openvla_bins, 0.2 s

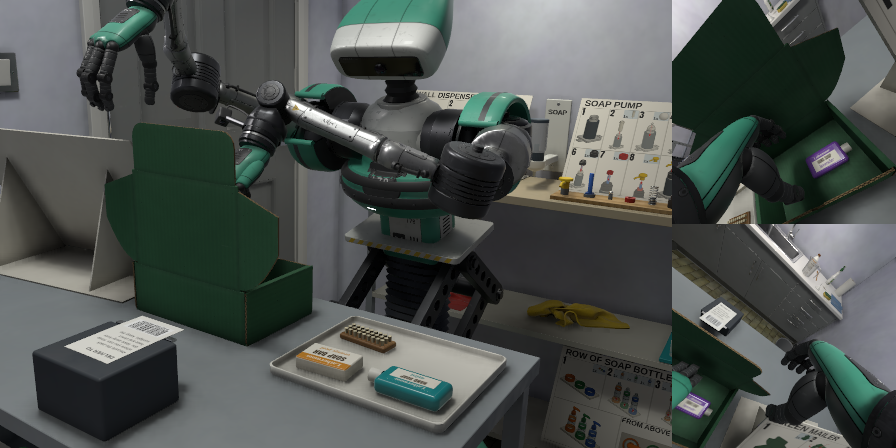R -314 -189 999, -2 95 31, -57 25 -79, 64, tips 15 8 125, 21 87 125, 4 87 125, -12 87 122, -27 88 110. L -173 12 1041, -2 97 24, 57 -19 80, 78, tips 15 0 124, 21 -93 126, 4 -93 125, -12 -93 121, -27 -94 108. Base. Camera 408, 2 -97 -25

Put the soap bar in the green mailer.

128 128 128 128 128 128 172 128 128 128 128 128 128 128 128 128 128 128 128 128 128 128 167 135 104 128 128 128 207 128 128 128 128 128 128 128 128 128 128 128 128 128 128 128 128 128 128
